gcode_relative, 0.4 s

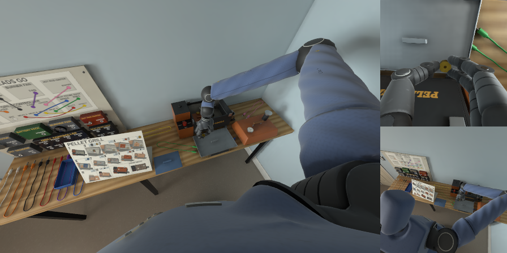R 632 -259 54, -1 -1 -100, -6 100 0, 15, tips 0 -19 176, 15 17 178, -15 19 177. Base. Head -14 52. Camera 132 -26 847, 60 -15 -79, -25 -97 0

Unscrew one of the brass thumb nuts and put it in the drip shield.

G91 G1 X-0.8 Y1.1 Z-31.8 A0.0 B0.0 C0.0 S0.6
